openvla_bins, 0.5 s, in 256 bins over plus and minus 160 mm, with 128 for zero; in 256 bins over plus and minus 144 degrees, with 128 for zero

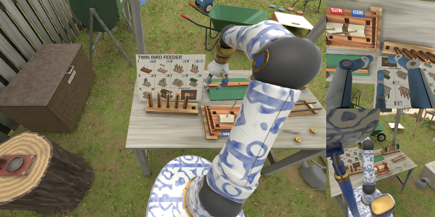R 243 -115 739, 0 58 81, -91 -34 25, 40, tips 0 -28 147, 25 14 146, -24 14 147. Base. Head 0 54. Camera 1593, 0 -59 -81

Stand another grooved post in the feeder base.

59 137 182 128 118 114 72 128 128 128 128 128 128 128 128 128 128 128 128 128 128
